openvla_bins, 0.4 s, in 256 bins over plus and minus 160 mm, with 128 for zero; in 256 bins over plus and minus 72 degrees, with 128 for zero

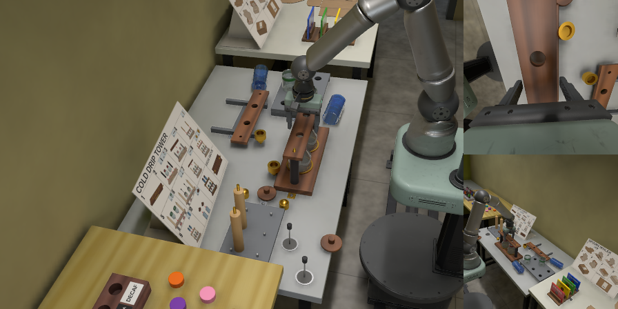R 233 -91 1661, 8 74 67, -95 -15 28, 77. Camera 1217, -8 -74 -67

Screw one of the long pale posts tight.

114 117 97 128 126 126 178
